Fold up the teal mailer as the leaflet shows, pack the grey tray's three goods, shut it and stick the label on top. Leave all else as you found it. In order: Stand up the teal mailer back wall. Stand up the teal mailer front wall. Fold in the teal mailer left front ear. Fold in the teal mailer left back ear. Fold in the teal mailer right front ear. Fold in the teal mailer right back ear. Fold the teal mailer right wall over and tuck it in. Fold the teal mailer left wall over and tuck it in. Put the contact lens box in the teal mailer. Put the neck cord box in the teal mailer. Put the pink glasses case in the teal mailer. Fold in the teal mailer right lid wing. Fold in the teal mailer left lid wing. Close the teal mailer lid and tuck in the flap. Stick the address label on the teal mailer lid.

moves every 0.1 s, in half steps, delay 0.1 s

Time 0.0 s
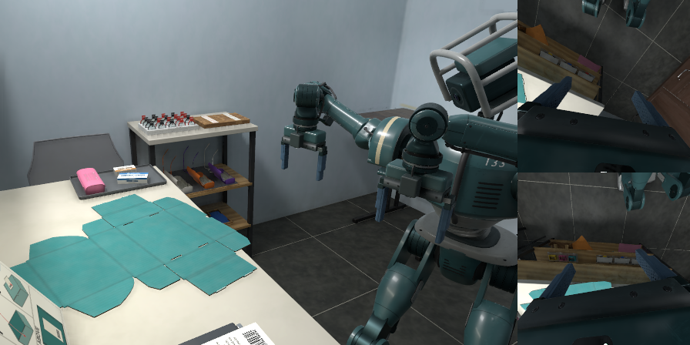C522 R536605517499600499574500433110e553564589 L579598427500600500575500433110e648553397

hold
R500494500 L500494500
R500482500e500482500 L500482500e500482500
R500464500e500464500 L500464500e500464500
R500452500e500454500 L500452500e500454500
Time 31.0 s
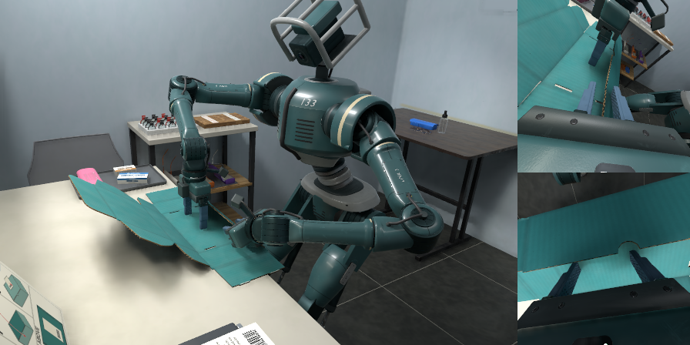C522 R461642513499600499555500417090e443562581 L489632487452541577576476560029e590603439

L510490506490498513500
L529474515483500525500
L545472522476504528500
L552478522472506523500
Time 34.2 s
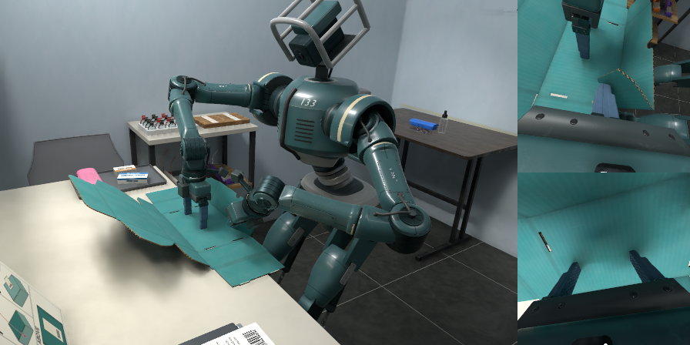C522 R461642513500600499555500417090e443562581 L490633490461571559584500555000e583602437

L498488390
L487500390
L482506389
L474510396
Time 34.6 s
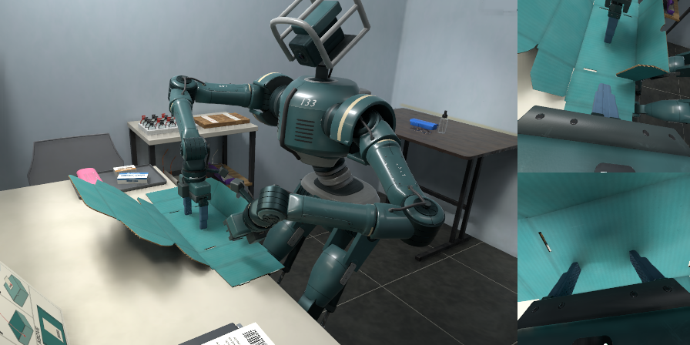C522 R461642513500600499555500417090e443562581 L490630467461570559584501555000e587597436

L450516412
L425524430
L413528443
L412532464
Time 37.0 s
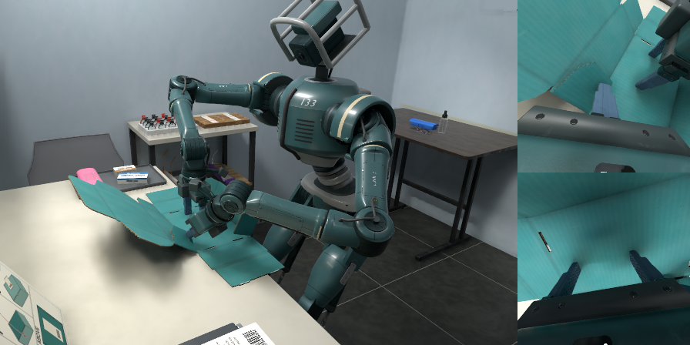C522 R461642513500600499555500417090e443562581 L462636482443571542560501580000e565607441

L497504498
hold
L498502499
hold
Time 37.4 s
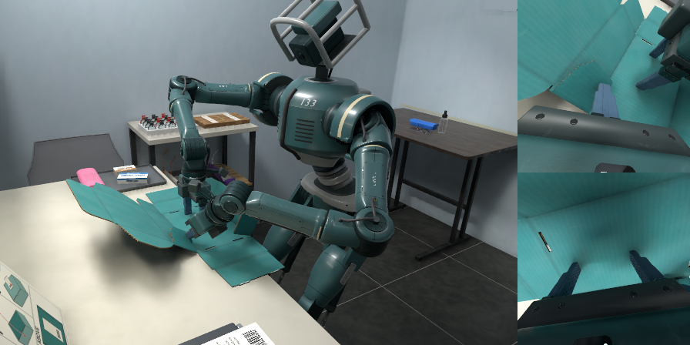C522 R461642513500600499555500417090e443562581 L462636481443571542560500580000e565607441

L515484495
L538456488500500500522
L556442480502508504500
L568446475508522510540
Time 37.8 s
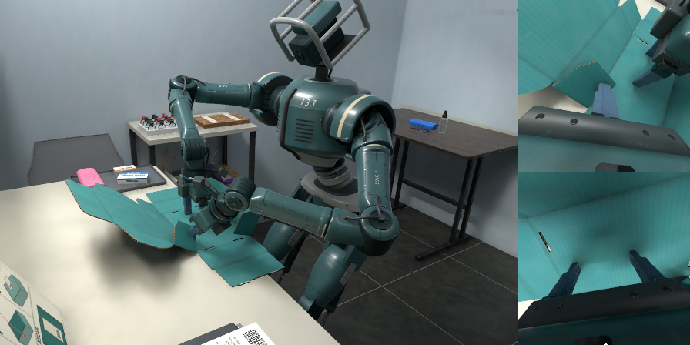C522 R461642513500600499555500417090e443562581 L466632480443571542560500580001e569605439

L568452475516530512539
L554452479522532511540
L528446489533530508540
L494436499544528505540
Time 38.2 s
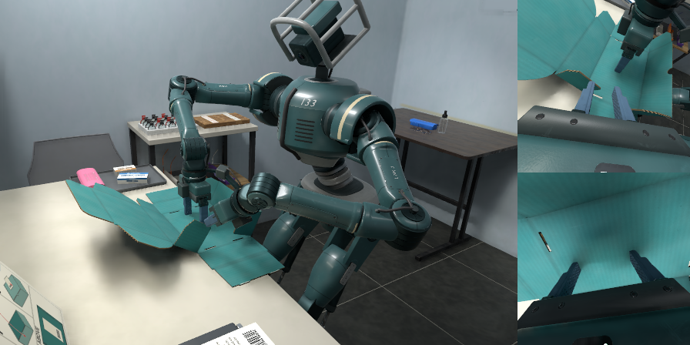C522 R461642513500600499555500417090e443562581 L479621476447562558573498568037e582600436

L463454508542520499540
L439490513529512494540
L446522512516504493540
L469534505508500495537
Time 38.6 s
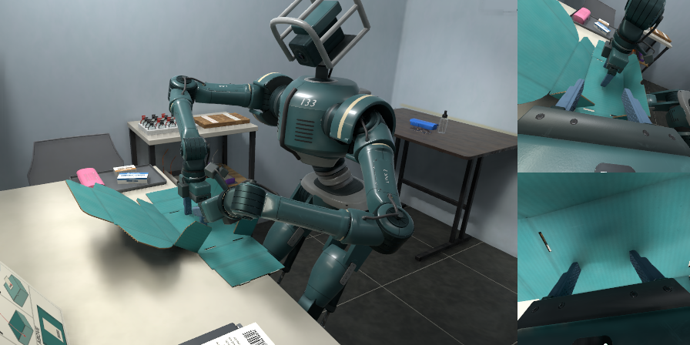C522 R461642513500600499555500417090e443562581 L474612477457543579582482554073e571604438

L489538496503498495500
L494540494503500495500
L500534500502500497500
L508526507
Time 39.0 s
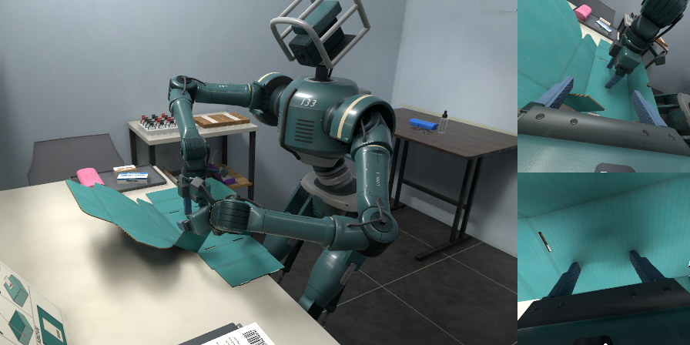C522 R461642513500600499555500417090e443562581 L470619477459541581582477553109e566607440

L521516512
L534510520
L540510526
L542510527
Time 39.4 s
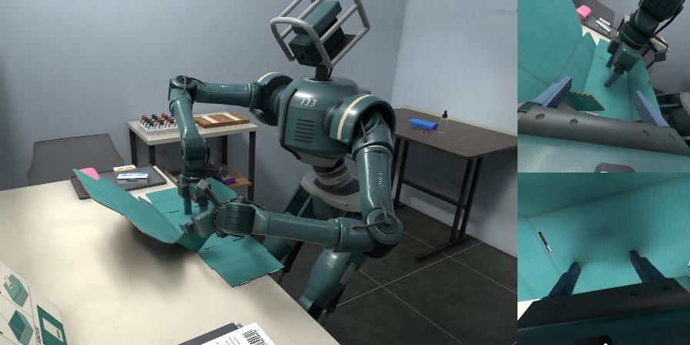C522 R461642513499600499555500417090e443562581 L473619479457540581582480554110e572608440

L542514527
L540520526
L539524525
L538526523
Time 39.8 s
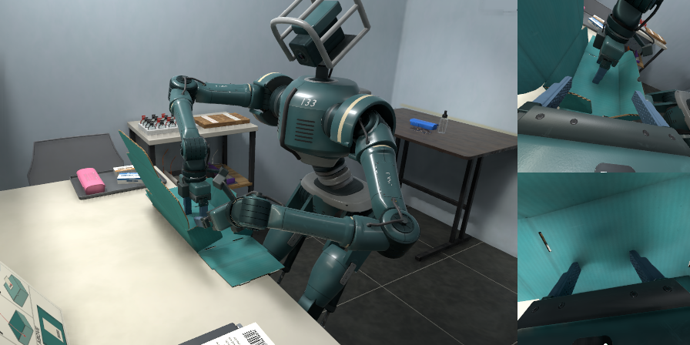C522 R461642513499600499555500417090e443562581 L482619485457540581582480554109e581607439

L529524517
hold
hold
L502514501
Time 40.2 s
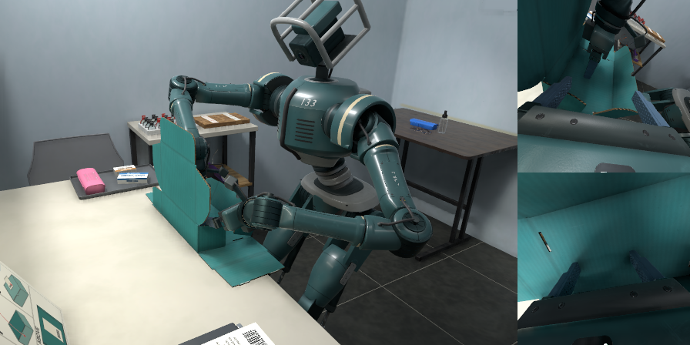C522 R461642513499600499555500417090e443562581 L486621488457540581582480554110e584607440

L501518503498502499500
L502522504494500506500
L500522504492500509500
L498522503491500507486
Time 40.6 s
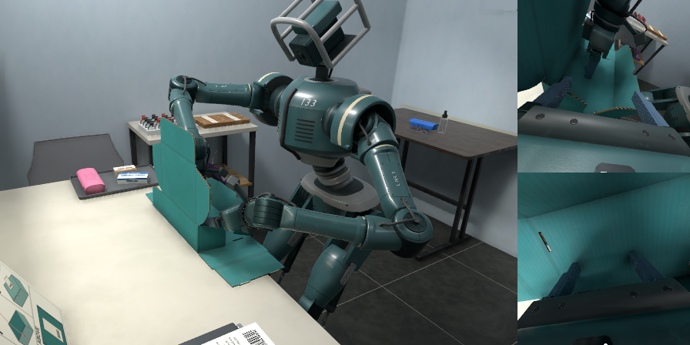C522 R461642513499600499555500417090e443562581 L486622488455541580583485554110e585607440

L493520503496502502500
L490518501497502501485
L489518498497502501500
L491516499497500501492
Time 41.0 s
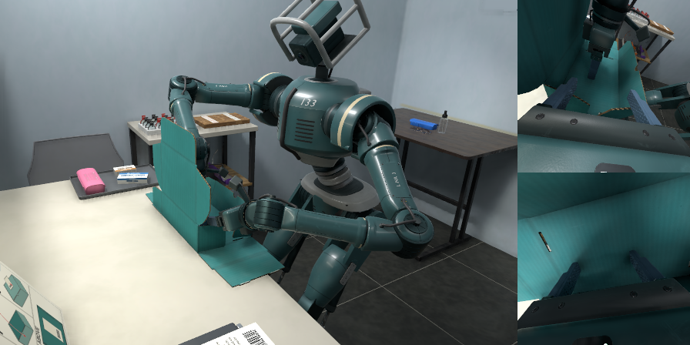C522 R461642513499600499555500417090e443562581 L485624488453541578583492555089e585608440

L492516498497500501500
L493514500496500502492
L492516498496500502500
L496516500497500501485
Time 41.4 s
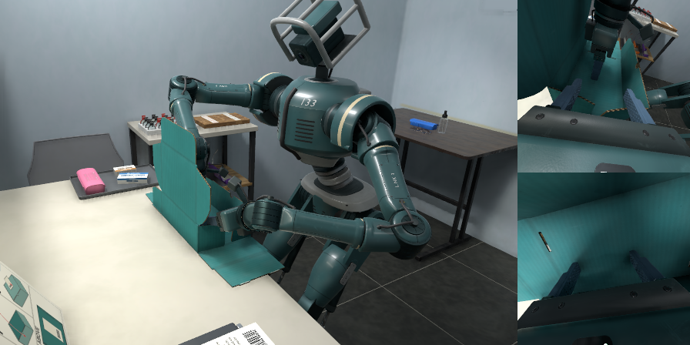C522 R461642513499600499555500417090e443562581 L483624487451542577584497555074e584609441

L493516500497500501500
L495516501497500501500
hold
L497514501498500499504
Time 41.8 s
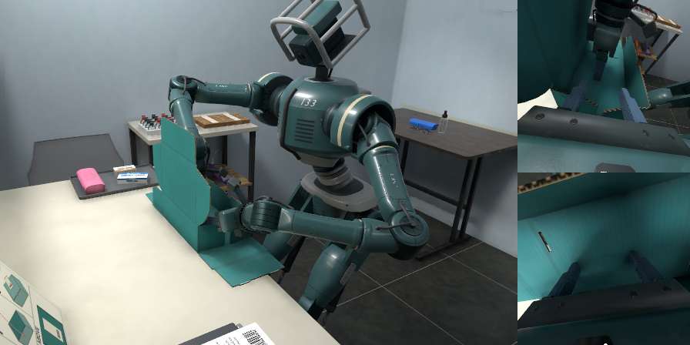C522 R461642513499600499555500417090e443562581 L482625487450542576584500555058e584609441

L499518502
L500524500501500498505
L500528500
L500534500
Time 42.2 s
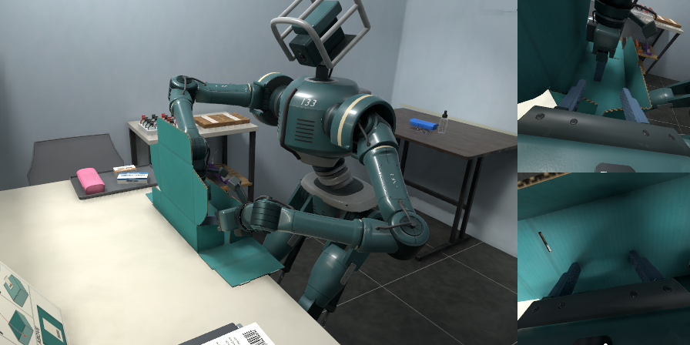C522 R461642513499600499555500417090e443562581 L482625487450541576584501555063e584610441

hold
hold
R500478507502502497500
R499438513501508491495
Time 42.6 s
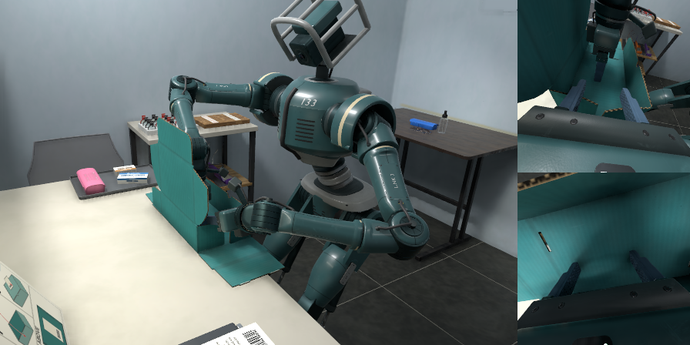C522 R461642513499600499555500417090e443562581 L482625487450540576584502555062e584610441

R493410528495528476500
R490414548491544460495
R484426558489554452500
R484440558490556450496e495510618
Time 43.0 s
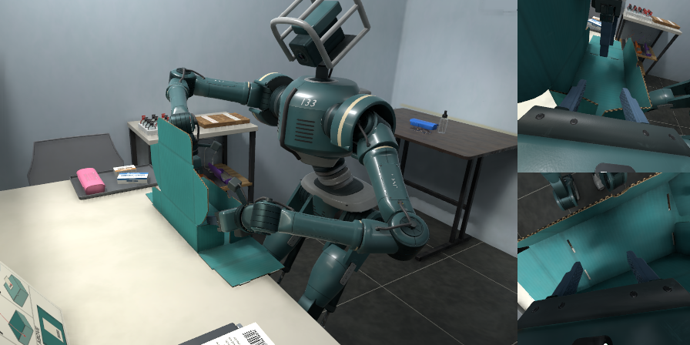C522 R460625521519598493534487407081e441558594 L482625487450540576584502554062e584610441

R485460556490554450500e504518611
R483474555490554450496
R482482557492554451500
R481482556492554451496
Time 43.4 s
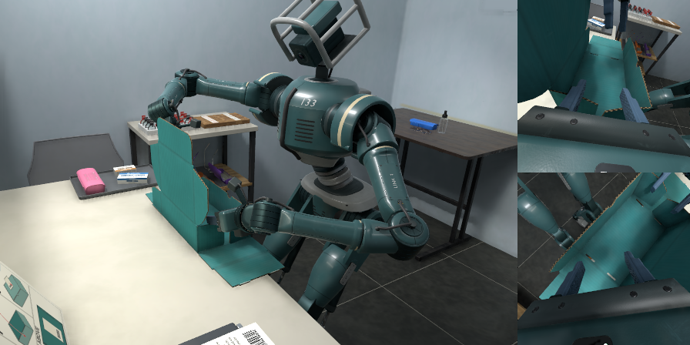C522 R456616535548583470482476405073e442563625 L482625487450540576584502554062e584610441

R480488553489554452500
R477496554489556452495
R476502553492554451500
R474506552492554451497
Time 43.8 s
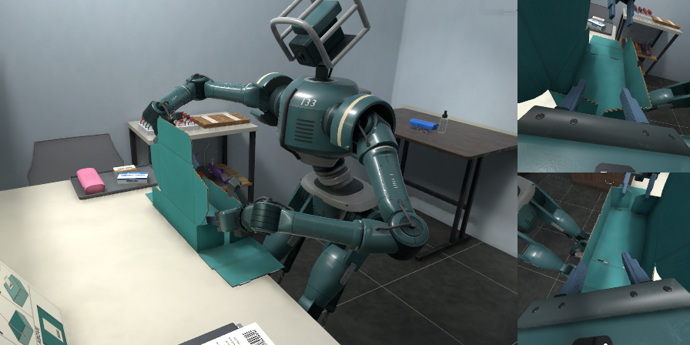C522 R452614545556564446444481419064e448569641 L482625487450540576584502554062e584610441

R476514553490550454500
R485524552492544463500
R509550547495526476500
R535572535
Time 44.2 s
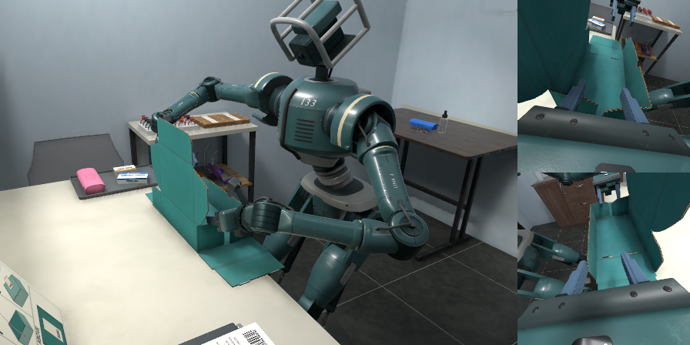C522 R448617557550543425417499444061e459573657 L482625487450540576584502554062e584610441

R545576492
R540562449e470516468
R499536434e455514450
R461514440e454508445
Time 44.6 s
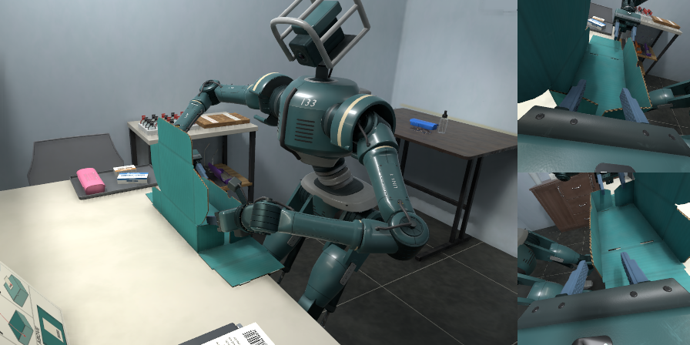C522 R456632552550542424417500445061e457577655 L482625487450540576584502554062e584610441

R452504436
R470502426
R496502421500502500500
R511502430500502500515
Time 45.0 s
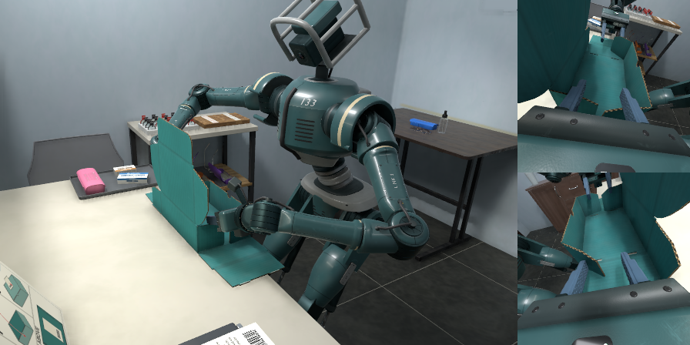C522 R450632539550542424417500445061e451578645 L482625487450540576584502554062e584610441

R496502479
R467502532500502500529
R450502561
R448502564500500500527
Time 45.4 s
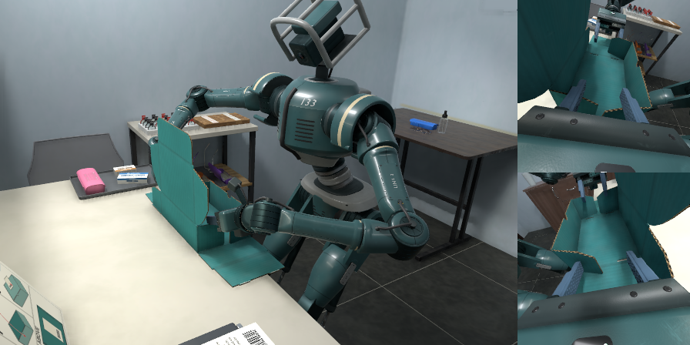C522 R446632540549542424416499446088e450579643 L482625487450540576584502554062e584610441

R443502557e506490513
R438502545501500498513 Le500500500
R439502513
R453504481
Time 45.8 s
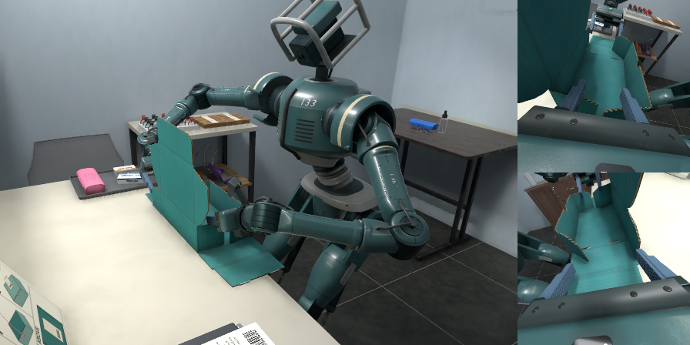C522 R434632549549542424416500446110e450578644 L482625487450541576584502554062e584609441

R488504453
R526502445502500501496
R547502472
R552502506500500500469
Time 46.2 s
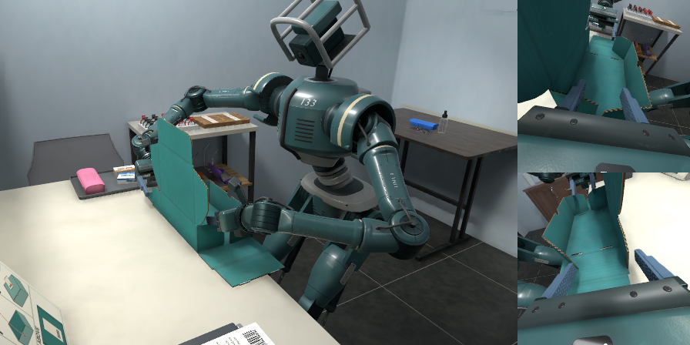C522 R437632541550542424416500445106e448579640 L482625487450540576584502554062e584609441

R550502509
R547502488500500500465
R544502461
R545502440
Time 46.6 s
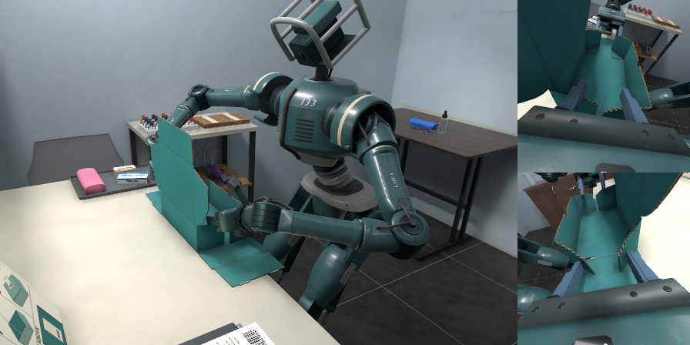C522 R446632541549542424416499446075e450579644 L482625487450541576584502554062e584609441

R543502428501500498510e478502459
R541502427500500500540e476500453
R533502436500500500500
R528502449500500500532
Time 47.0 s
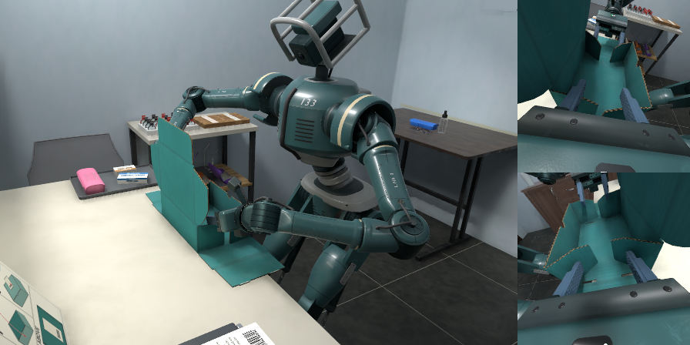C522 R456632526549542424416500445087e445580634 L482625487450541576584502554062e584609441

R524502456
R522502459
R515502471
hold
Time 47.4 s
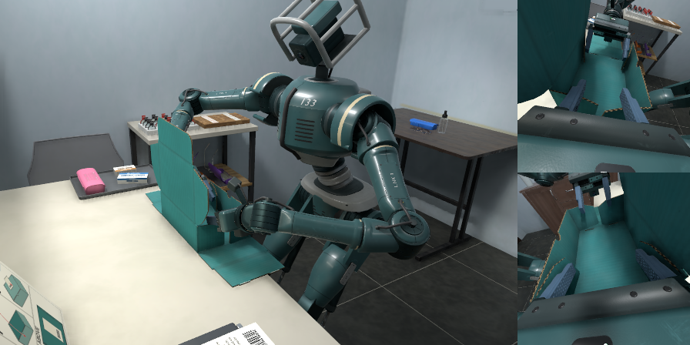C522 R461632518549542424416500445110e443580629 L482625487450540576584502554062e584609441

hold
hold
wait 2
R493504496
hold
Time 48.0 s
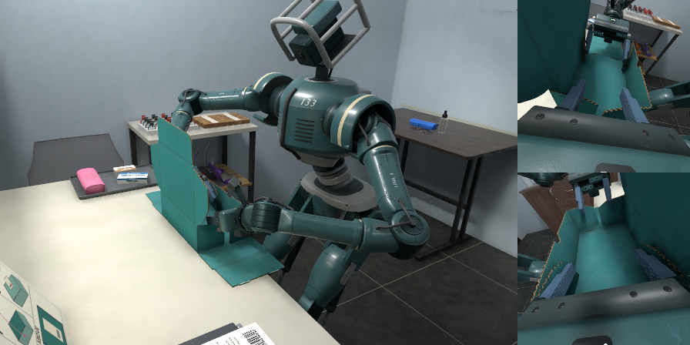C522 R460632518549542424416499445110e443581628 L481625487450540576584502554062e584609441

hold
hold
R475500534501500498490
R453498572
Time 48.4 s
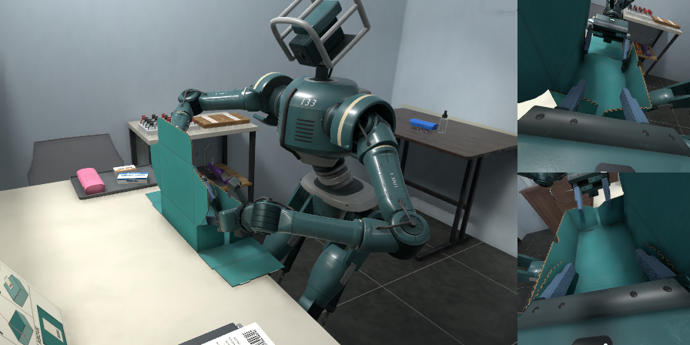C522 R459632520550542424416500445106e444581630 L481625487450540576584502554062e584609441

R443496592
R449494590e529484564
R466494589500502500500e534482564
R486496590e541482568
